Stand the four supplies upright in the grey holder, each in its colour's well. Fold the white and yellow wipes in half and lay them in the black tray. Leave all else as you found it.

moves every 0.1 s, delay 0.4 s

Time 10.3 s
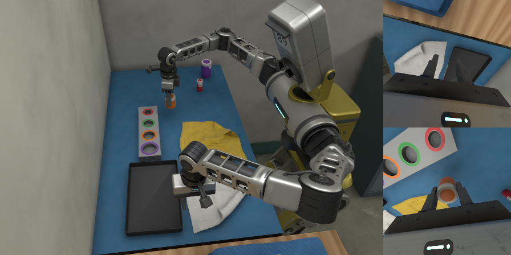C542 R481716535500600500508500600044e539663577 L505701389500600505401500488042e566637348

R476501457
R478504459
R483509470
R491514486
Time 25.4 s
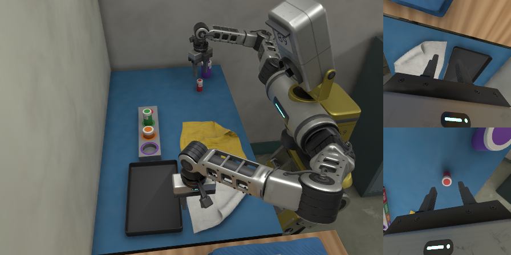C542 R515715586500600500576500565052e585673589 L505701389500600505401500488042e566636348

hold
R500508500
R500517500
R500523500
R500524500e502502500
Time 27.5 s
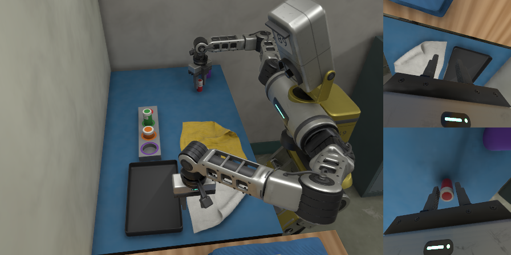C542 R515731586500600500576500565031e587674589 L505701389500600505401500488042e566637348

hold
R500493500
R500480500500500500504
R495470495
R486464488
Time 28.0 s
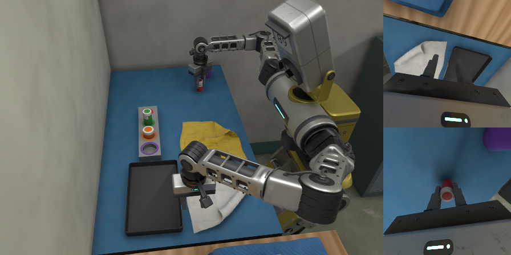C542 R515731586500600500576500565027e587674589 L505701389500600505401500488042e566637348

R475471479
R465486470
R460496466
R459500465
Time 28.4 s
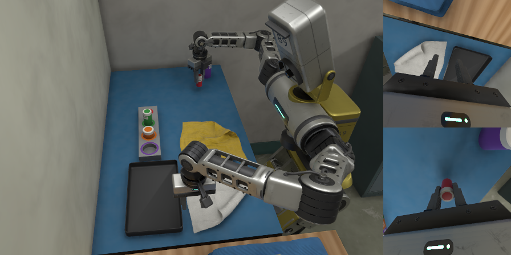C542 R513721585500600500576500565027e586673589 L505701389500600505401500488042e566637348

R460500464
R460500464e456487485
R459500465e456485481
R459500465
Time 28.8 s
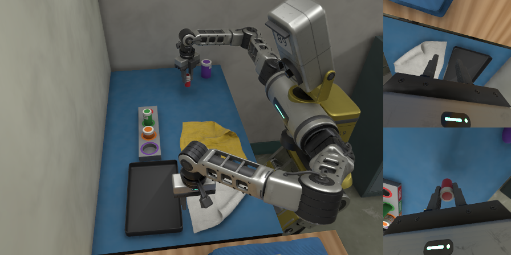C542 R500715574500600500576499565027e569669589 L505701389500600505401500488042e566637348

R459500465
R460500465
R461501466
R462503467
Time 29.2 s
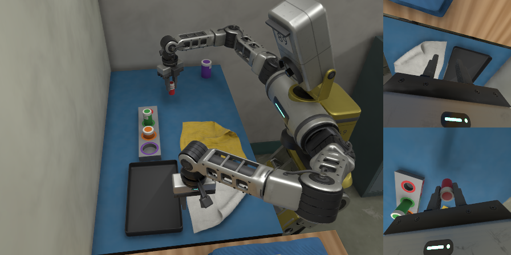C542 R482715558500600500576500565027e549663582 L505701389499600505401500488042e566636348

R471508475
R486514488
R496515497
R499509500
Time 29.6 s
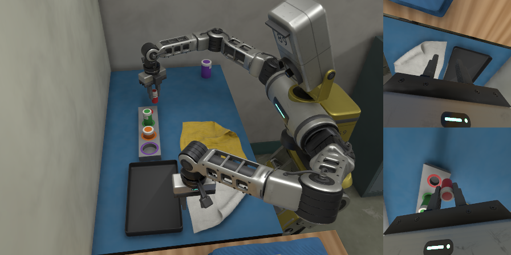C542 R461716541500600500576500565027e530661569 L505701389500600505401500488042e566637348

R500504500
hold
hold
hold
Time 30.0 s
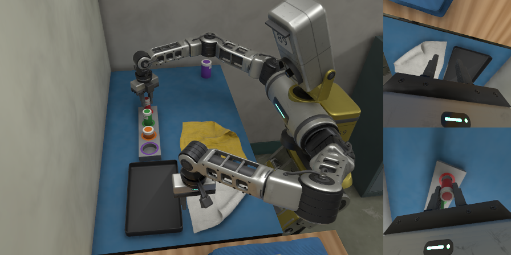C542 R455721535500600500576500565027e523662561 L505701389500600505401500488042e566637348

hold
R500504500
R500509501
R500513501
R500513500
R500512500
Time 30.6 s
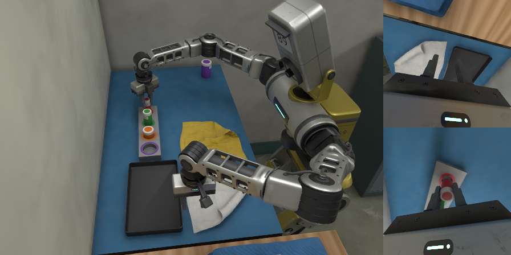C542 R455722535500600500576500565027e523663561 L505701389500600505401500488042e566637348

R500511500
R500507500
hold
hold
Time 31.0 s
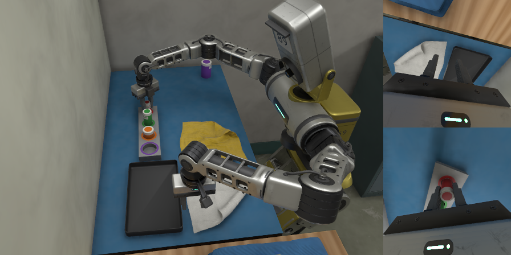C542 R455726536500600500576500565027e523665561 L505701389500600505401500488042e566637348

R500501500500500500514
hold
hold
hold
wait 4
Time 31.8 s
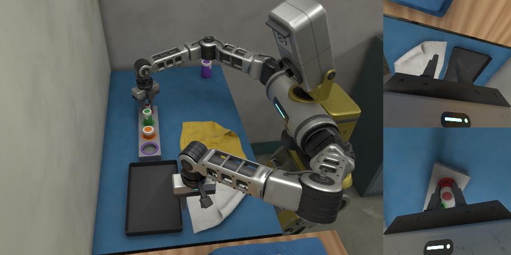C542 R455729536500600500576500565027e522666561 L505701389500600505401500488042e566637348

R500492500
R500479500
R501465501
R503455503e503480502
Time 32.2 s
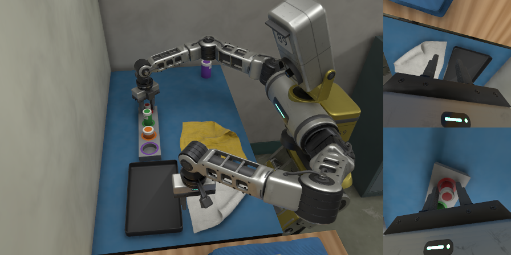C542 R455730536500600500576500565041e522666561 L505701389500600505401500488042e566637348

R509456511500502500504
R519467524500505500500
R528481535500507499504
R532492540500507499500
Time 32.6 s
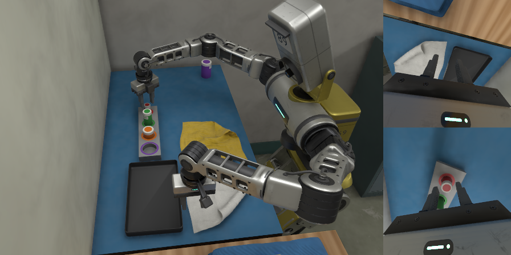C542 R456718536500600500576500565041e523663562 L505701389500600505401500488042e566637348

R533499541500507500504
R533501541500507500500
R533500541500507500504
R533500541500507500500
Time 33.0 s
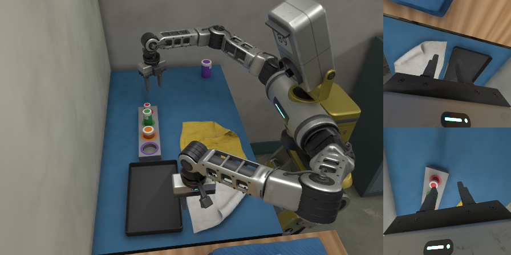C542 R465706548500600500581500559049e531658570 L505701389500600505401500488042e566637348

R533500541500507499504
R533500541500508499500
R533500541500508500504
R533500541500507500500
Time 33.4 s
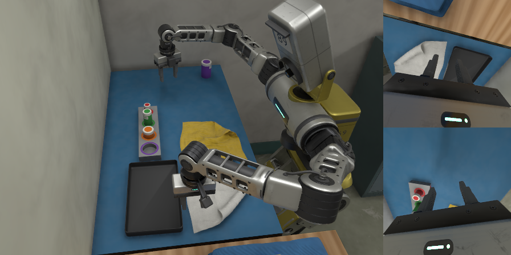C542 R480706566499600500587501549057e548662582 L505701389500600505401500488042e566637348

R533500541500507499504
R533500542501507499500
R533500541501507500504e525512502
R534501541500508500500e523512501
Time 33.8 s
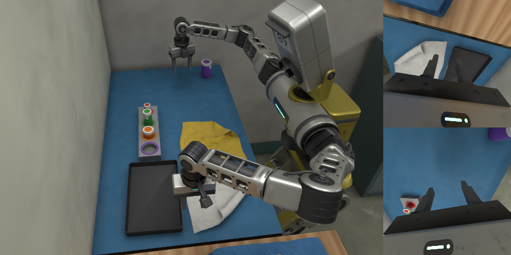C542 R495706584499600500592501539065e564667588 L505701389500600505401500488042e566637348

R533501541500508500504e523506500
R533501541500507499500e521497500
R527505533500506499500e517493500
R515512519
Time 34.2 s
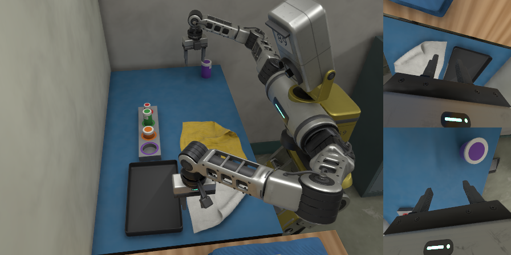C542 R510706603499600500596500528073e577672590 L505701389500600505401500488042e566637348

R506513508501501500500
R502508503
R501504501
hold
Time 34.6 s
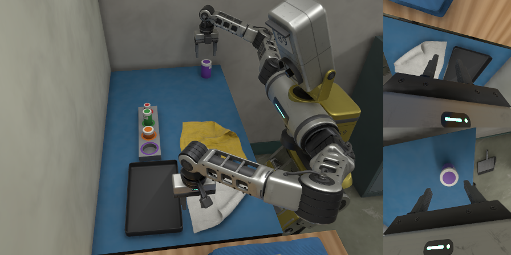C542 R523708618500600499598500519077e586672590 L505701389500600505401500488042e566637348

hold
hold
R499508500
R499517500
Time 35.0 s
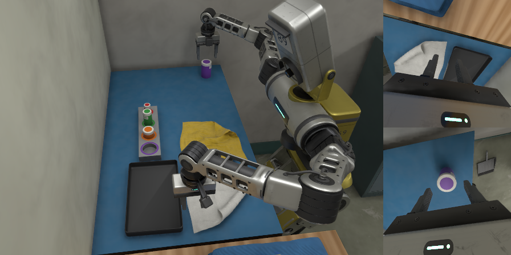C542 R524711620500600500598500518077e587672589 L505701389500600505401500488042e566637348

R501523500
R501524500
R500520500
R500514500
R500508500
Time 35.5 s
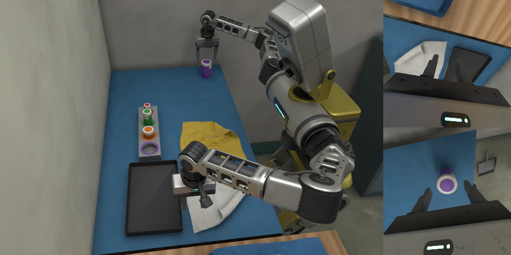C542 R524715620500600500598500518077e588672589 L505701389500600505401500488042e566637348

R500504500
R500502500
hold
hold
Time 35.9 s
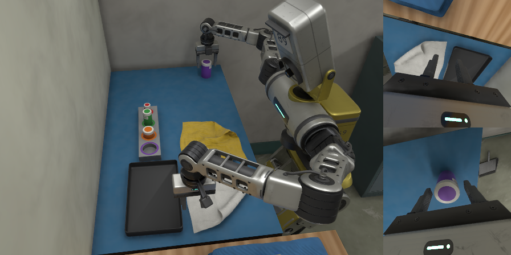C542 R524723620500600500598500518077e589672589 L505701389500600505401500488042e566636348

hold
R500500500500501500493
hold
hold
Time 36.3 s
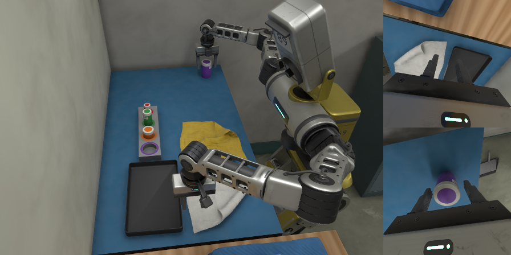C542 R524725620500600500598500518077e589672589 L505701389500600505401500488042e566637348

R500500500500500500493
hold
R500500500500499500493
hold
R500499500500500500493
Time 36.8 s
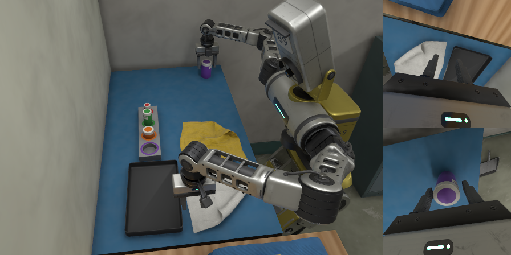C542 R524725620500600500598500518070e589672589 L505701389500600505401500488042e566637348

hold
R499500500500500500493
hold
hold
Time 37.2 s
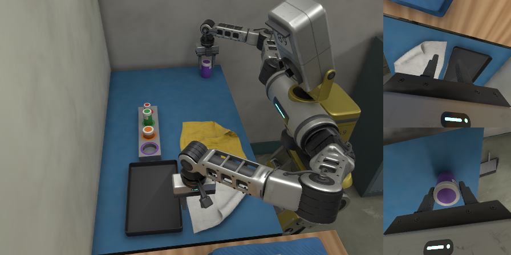C542 R524725620500600500598500518056e589672589 L505701389500600505401500488042e566637348

R500493500500500501504
R500481500e500502500
R500468498e495501501
R497458493
